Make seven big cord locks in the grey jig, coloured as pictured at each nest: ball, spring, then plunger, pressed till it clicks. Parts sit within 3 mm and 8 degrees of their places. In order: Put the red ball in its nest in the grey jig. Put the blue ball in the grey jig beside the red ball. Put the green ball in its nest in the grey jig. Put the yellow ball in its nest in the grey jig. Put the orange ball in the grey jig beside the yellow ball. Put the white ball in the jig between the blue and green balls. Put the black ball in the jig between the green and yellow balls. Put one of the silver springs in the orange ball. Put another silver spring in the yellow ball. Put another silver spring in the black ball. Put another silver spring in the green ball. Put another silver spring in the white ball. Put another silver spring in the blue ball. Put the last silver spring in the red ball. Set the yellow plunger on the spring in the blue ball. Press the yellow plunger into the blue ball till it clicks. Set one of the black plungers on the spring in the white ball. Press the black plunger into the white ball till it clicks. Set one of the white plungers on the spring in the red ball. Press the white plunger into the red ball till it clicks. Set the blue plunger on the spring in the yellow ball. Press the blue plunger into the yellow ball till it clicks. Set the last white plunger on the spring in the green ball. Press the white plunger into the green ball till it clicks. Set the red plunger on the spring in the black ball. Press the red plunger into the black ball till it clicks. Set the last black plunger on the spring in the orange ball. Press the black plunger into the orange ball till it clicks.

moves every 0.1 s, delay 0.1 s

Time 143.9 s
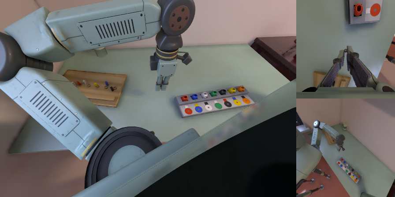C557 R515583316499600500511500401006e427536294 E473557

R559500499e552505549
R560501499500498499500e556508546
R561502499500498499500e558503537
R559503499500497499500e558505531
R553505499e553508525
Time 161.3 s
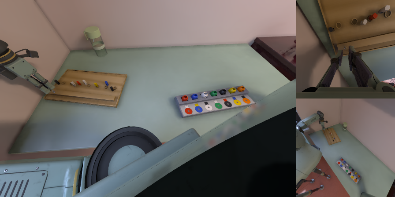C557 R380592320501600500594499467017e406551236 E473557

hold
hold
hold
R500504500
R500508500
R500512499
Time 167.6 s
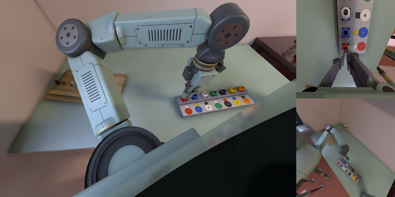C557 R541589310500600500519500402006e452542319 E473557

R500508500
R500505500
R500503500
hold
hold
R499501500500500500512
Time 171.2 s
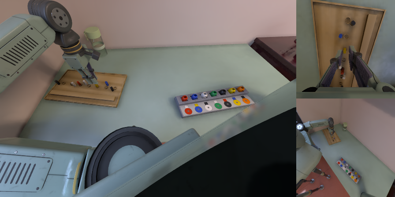C557 R431591333500600500498500400019e405549249 E473557

R495502502
hold
R501500500500500500500
hold
R500503500
R501507500
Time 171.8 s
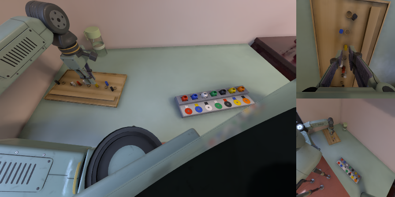C557 R429592334500600500497500400019e405550249 E473557

R501511500500499500500
R500513500
R500512500
R500509500
R500506500
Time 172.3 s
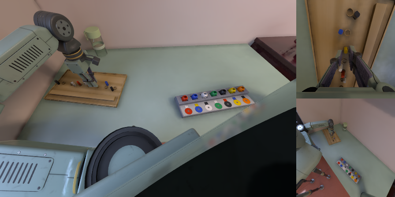C557 R429597334500600500498500400019e404553248 E473557

hold
hold
hold
R500500500500500500482
hold
hold
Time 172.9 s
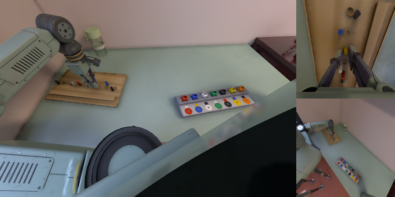C557 R429599334500600500498500400017e404554248 E473557

hold
hold
hold
hold
hold
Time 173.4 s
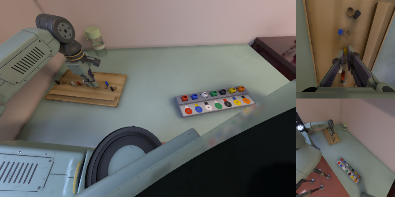C557 R429599334500600500498500400009e404554248 E473557

hold
hold
R500492500
R500484500
R502474500
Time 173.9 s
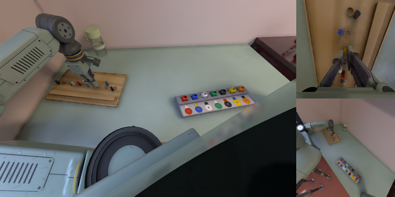C557 R429598334500600500498500400009e404553248 E473557

R504468500
R512468498500499500500
R523472496500498500500
R537482493499497500500
R548492491499497500500
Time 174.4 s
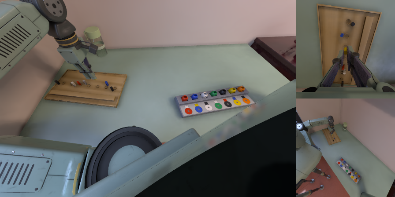C557 R434583333500600501499501400009e407545250 E473557

R554499491500497500500
R556501490
R557501490500498499500
R557500490500497499500e507491522
R558500490500497499500e508495530
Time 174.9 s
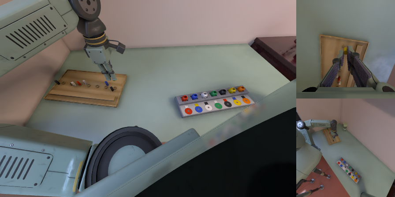C557 R461581328499600500504500400009e411538255 E473557

R557501491500497499500e508500537
R558501490499497499500e510502543
R557500490500497499500e514504547
R557500490500497499500e518505551
R557500491500497499500e524503552
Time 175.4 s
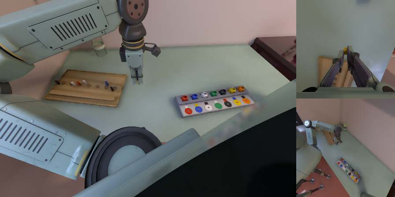C557 R491581323499600500510500400009e416536275 E473557

R557500491500497499500e530503553
R556500490500498499500e535498547
R558500490500498499500e541498547
R557500491500497499500e545501546
R556502491500497499500e549504544
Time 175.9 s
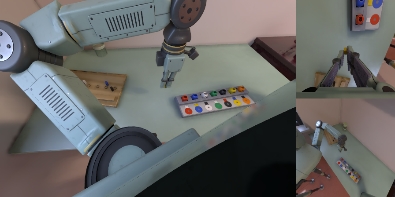C557 R521581318499600500514500401009e434535301 E473557

R555503490500497499500e551508541
R551505491500497499500e549505532
R544507493500497499500e543505524
R531507495e531507517
R519505497500499499500e520509512
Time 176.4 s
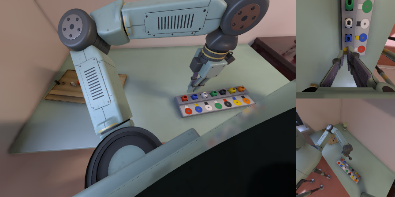C557 R548583313499600500520500402009e459537320 E473557

R509502499e509507507
hold
hold
hold
R499506501
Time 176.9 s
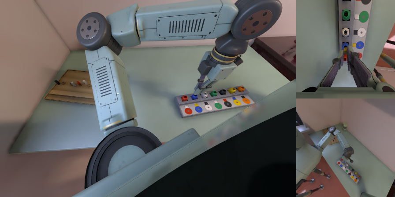C557 R553584312500600500521500402009e465540324 E473557

R499512501500501500500
R499513501
R500510500
R500508500
R500507500
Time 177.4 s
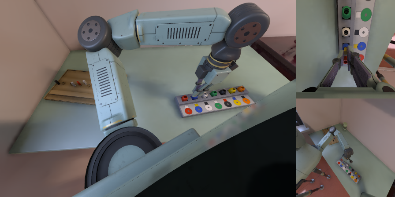C557 R553589312500600500520500402009e464542325 E473557

R500507500
R500506500
R500504500
hold
hold
R500500500
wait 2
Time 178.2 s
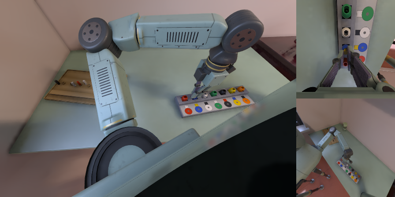C557 R553591313500600500520500402009e464543325 E473557

hold
R500500500500500500510
R500500500500500500507
hold
hold
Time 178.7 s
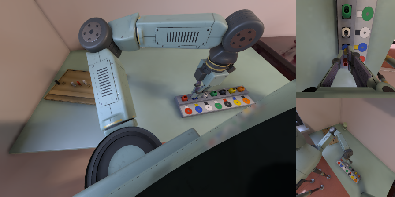C557 R553591313500600500520500402012e464543325 E473557

R500499500
R500496500
R500492500
R501491500
R502493500
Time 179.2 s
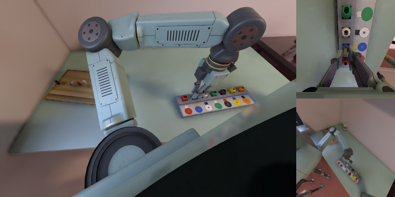C557 R553590312500600500520500402016e464542325 E473557

R502497500
hold
hold
R500500500500500500484
hold
hold
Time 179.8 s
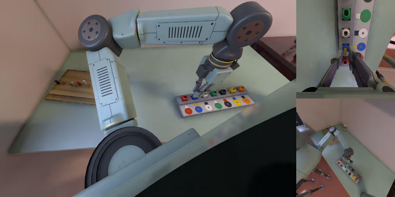C557 R553588312500600500520500402016e465542325 E473557

hold
hold
hold
hold
R500503500
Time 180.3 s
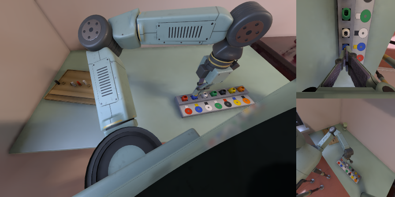C557 R553588312500600500520500402000e465542324 E473557

R500507500
R500510500
R500513501
R500516501
R500519501
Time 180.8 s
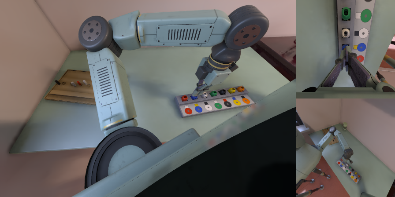C557 R553590313501600501520500402000e465542325 E473557

R499521501
hold
R499515501
R499508501
R500500501
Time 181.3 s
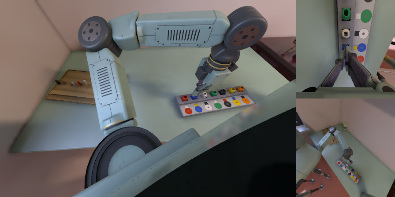C557 R554590313501600501520501402000e465542325 E473557

R500494500
R500492500
hold
hold
hold
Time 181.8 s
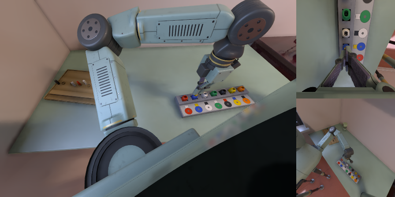C557 R553587313500600500520500402000e465541324 E473557

R494496501500498500518
R487492502500496500500
R475491503500494500500
R465492505500493500500
R454494506500492500500
